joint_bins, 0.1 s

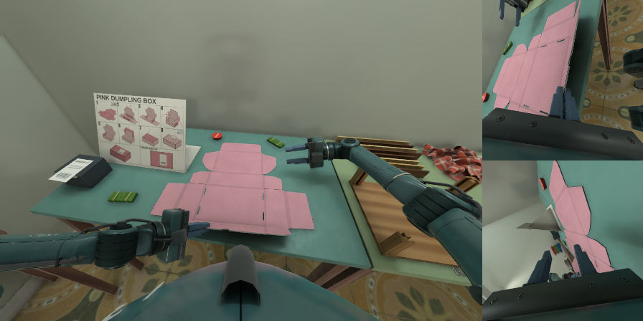R joints 58 35 -59 44 141 -75 3, 598 -191 97, 13 95 -27, -22 -24 -95, 44. L joints 62 68 -105 140 10 -33 -2, 329 106 54, 47 -61 -64, -77 7 -64, 2. Torso joints 375. Base. Head 0 42. Camera 113 0 510, 74 0 -67, 0 -100 0

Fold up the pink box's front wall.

128 128 128 128 128 128 128 102 145 123 123 124 165 127 116 0 128 128 128 128 128 128
